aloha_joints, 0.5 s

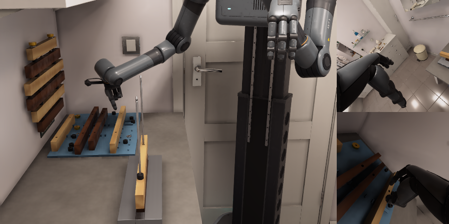R joints -14 27 13 80 4 -103 119, 207 -589 102, -13 15 -98, -80 -60 1, 16, tips 17 23 124, 26 69 125, 6 44 75, -13 40 66. L joints 20 8 -12 128 -10 -115 30, 509 216 464, 0 0 -100, -94 -33 0, 96, tips 17 13 122, 29 -106 123, 6 -107 125, -18 -107 121. Torso joints 897. Camera 1424 490 627, -79 -51 -33, -54 84 -2
[0.357, 0.138, -0.207, 2.236, -0.179, -2.009, 0.530, 1.00, 0.017, 0.013, 0.122, 0.029, -0.106, 0.123, 0.006, -0.107, 0.125, -0.018, -0.107, 0.121, -0.245, 0.469, 0.228, 1.394, 0.072, -1.801, 2.080, 0.17, 0.017, 0.023, 0.124, 0.026, 0.069, 0.125, 0.006, 0.044, 0.075, -0.013, 0.040, 0.066, 0.897]

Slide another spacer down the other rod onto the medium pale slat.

[0.359, 0.138, -0.207, 2.233, -0.179, -2.009, 0.530, 1.00, 0.017, 0.013, 0.122, 0.029, -0.106, 0.123, 0.006, -0.107, 0.125, -0.018, -0.107, 0.121, -0.216, 0.555, 0.302, 1.031, 0.132, -1.620, 2.080, 0.17, 0.017, 0.023, 0.124, 0.025, 0.069, 0.125, 0.006, 0.044, 0.075, -0.013, 0.040, 0.066, 0.896]
